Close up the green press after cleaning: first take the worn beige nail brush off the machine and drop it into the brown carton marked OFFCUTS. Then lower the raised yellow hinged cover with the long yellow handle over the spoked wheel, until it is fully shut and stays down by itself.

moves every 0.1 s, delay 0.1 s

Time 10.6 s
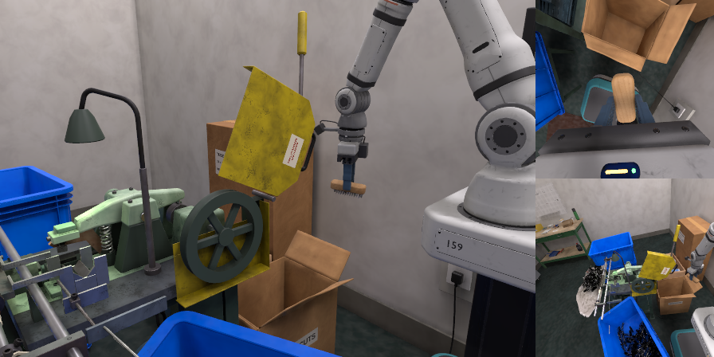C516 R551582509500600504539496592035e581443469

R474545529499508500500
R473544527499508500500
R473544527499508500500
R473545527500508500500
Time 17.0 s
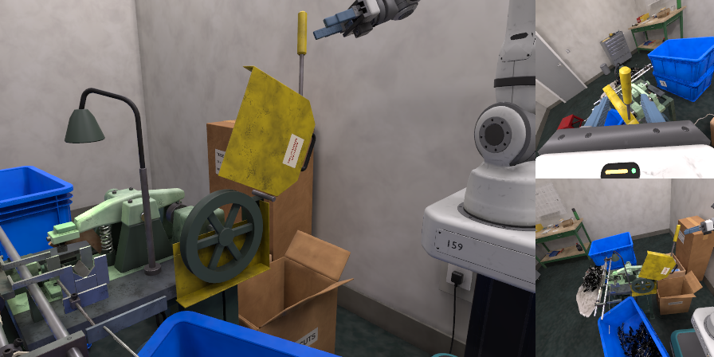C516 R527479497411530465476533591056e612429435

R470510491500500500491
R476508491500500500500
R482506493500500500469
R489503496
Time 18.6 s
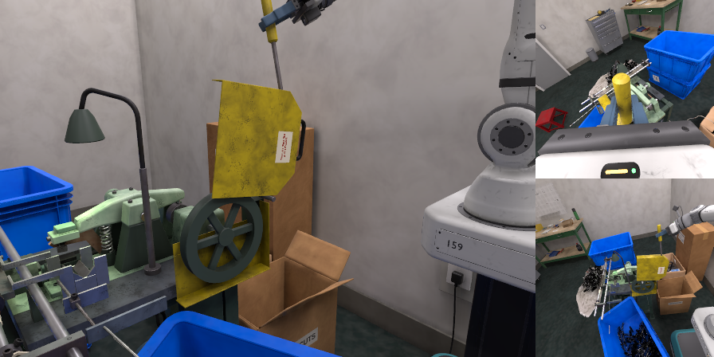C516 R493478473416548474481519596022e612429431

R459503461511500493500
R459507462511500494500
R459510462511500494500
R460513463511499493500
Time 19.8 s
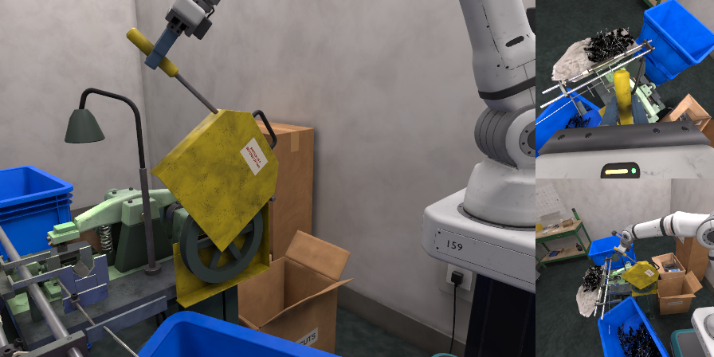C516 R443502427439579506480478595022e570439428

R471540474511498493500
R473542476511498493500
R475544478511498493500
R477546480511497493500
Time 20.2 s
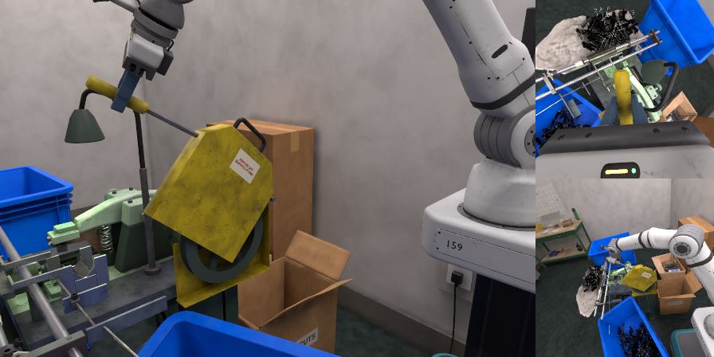C516 R432518418447583516475467591022e556448423

R479548482510497492500
R481550485510497492500
R484550487510497493500
R486551489510497493500
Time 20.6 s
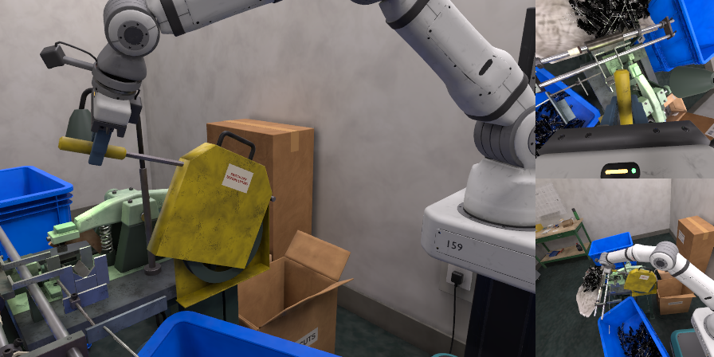C516 R424539410457586527468458585022e540463415

R489552491510497492500
R491552494510497492500
R494549496509497493500
R496542498507497494500
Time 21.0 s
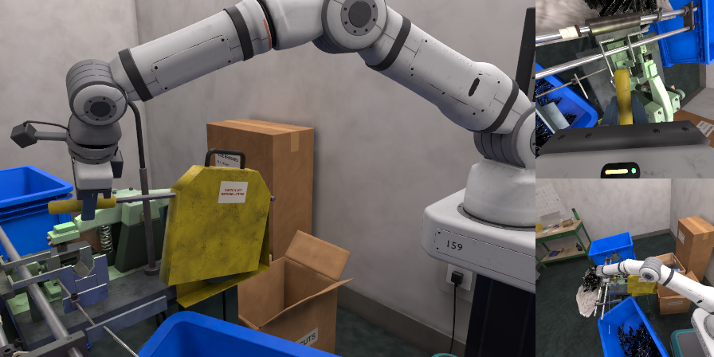C516 R420561407467586538460451577022e528482408

R498536500506497495500
R499528501505497496500
R499522502504498497500
R500514502503498498500
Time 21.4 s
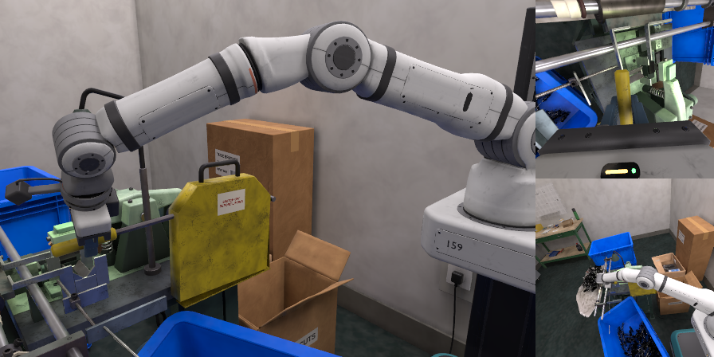C516 R420576406472585544454448572022e522497405

R499508502
R499502501501499500500
hold
R499497501500499500500
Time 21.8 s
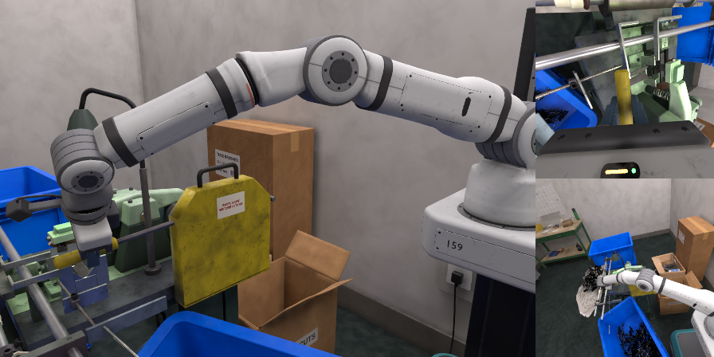C516 R420580406473585546452447570022e521502404

hold
hold
R499498501500499500514
hold
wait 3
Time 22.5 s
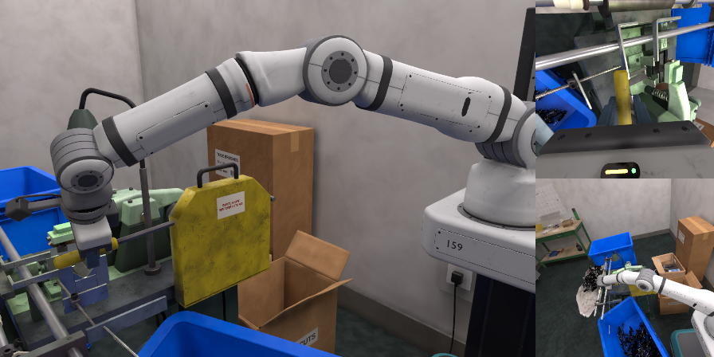C516 R419580407473585546452447570033e521501404

hold
R501498500500500500510
R503491495
R507481490500500500509
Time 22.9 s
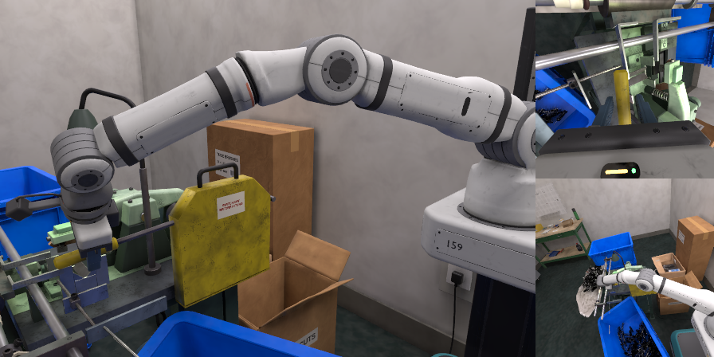C516 R419580407473585546452447570044e521501404

R512468485
R517458482500500500521
R522454483
R526454486500500500536
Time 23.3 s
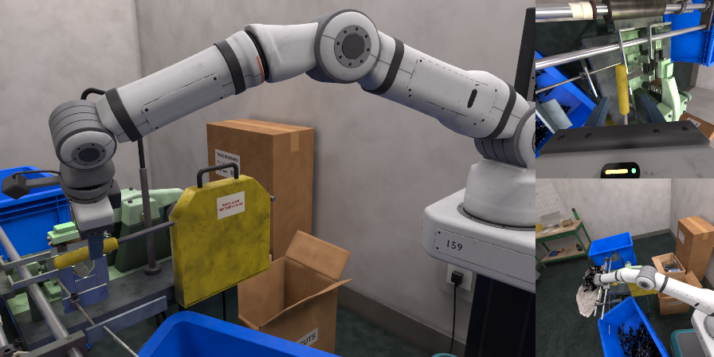C516 R424568401472585545452447570062e525491402

R527455489
R527457489500501500530
R522465492
R516474494500500499500
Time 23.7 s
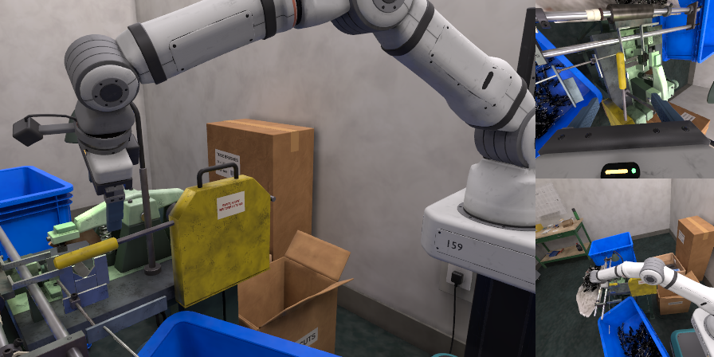C516 R436547395472585546452447570102e537471401

R508487497
R503495499
hold
hold
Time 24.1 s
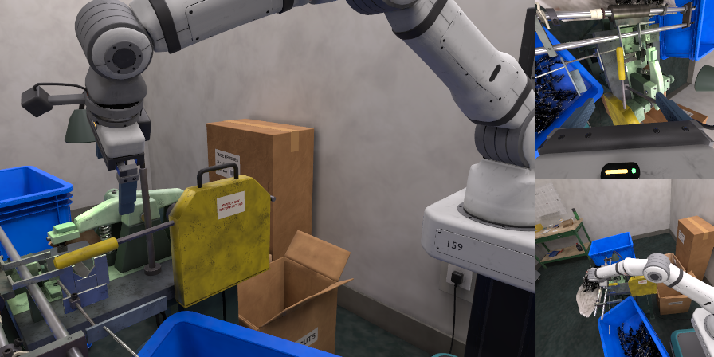C516 R439542394473585545452447570110e539469401

hold
hold
hold
hold
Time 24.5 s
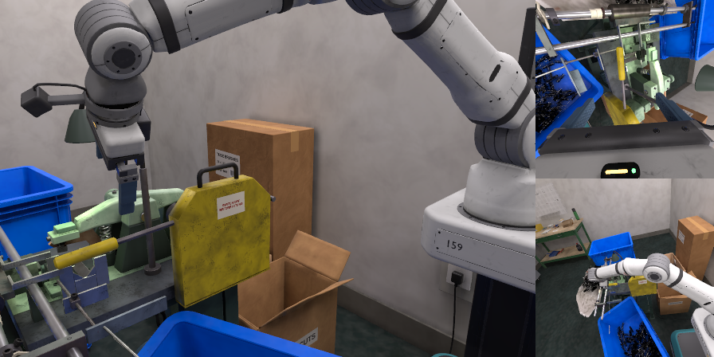C516 R439542394473585545452447570110e539469401

hold
hold
hold
hold
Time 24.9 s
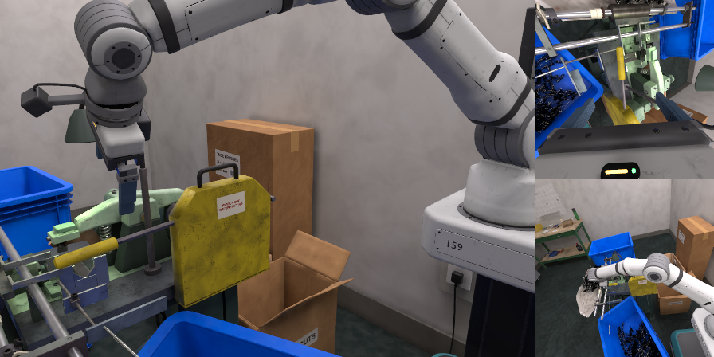C516 R439542394473585545452447570110e539469401

done
